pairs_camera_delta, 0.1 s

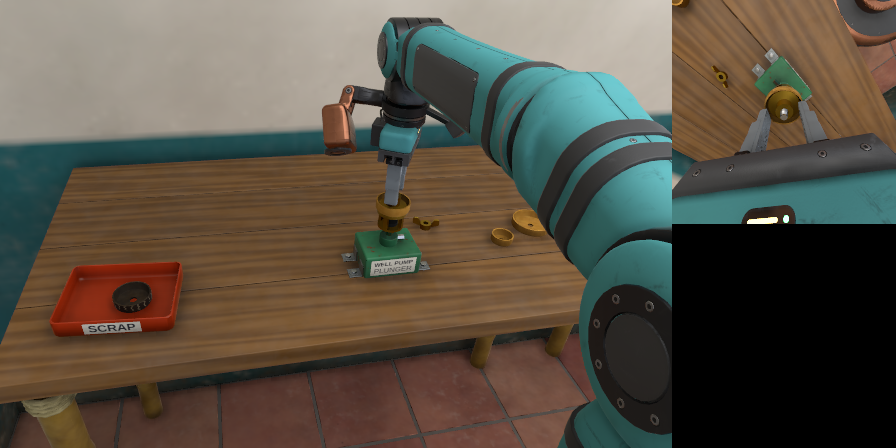R 96 -56 828, -5 82 57, -30 53 -79, 40. Camera 1416, 5 -82 -57

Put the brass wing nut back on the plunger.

position x=+10 y=-32 z=-10 rotation rx=+0.1 ry=+0.0 rz=+0.0
